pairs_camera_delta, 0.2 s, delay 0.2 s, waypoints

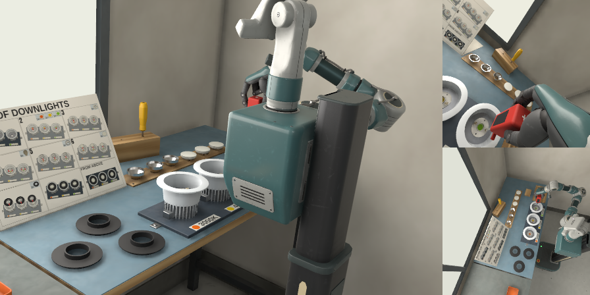R 105 -132 1630, -7 94 33, -82 -24 52, 36, tips 15 18 124, 24 69 125, 7 69 125, -10 43 56, -22 42 50. Base. Camera 664, 9 -94 -33

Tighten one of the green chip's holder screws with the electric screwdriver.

position x=+0 y=+6 z=+0 rotation rx=-0.1 ry=+0.1 rz=-0.2 grip=-14 thumb thumb_x=+4 thumb_y=+32 thumb_z=-9 index index_x=-2 index_y=-16 index_z=-5 middle middle_x=-1 middle_y=-17 middle_z=-6 ring ring_x=+0 ring_y=+0 ring_z=+0 little little_x=+1 little_y=-1 little_z=+1 | base forward=-1 left=+0 turn_left=+0.0
